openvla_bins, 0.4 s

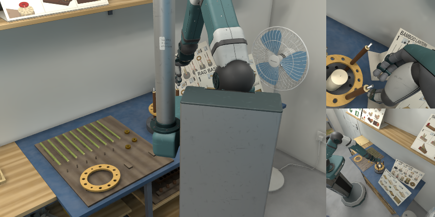R 67 -128 1575, 2 88 48, -22 -47 86, 26, tips 15 26 124, 24 67 125, 7 68 125. Base. Camera 1764, -2 -88 -48

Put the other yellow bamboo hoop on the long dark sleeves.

90 124 92 129 111 118 70 128 128 128 128 128 128 128 128 128 128 128 128
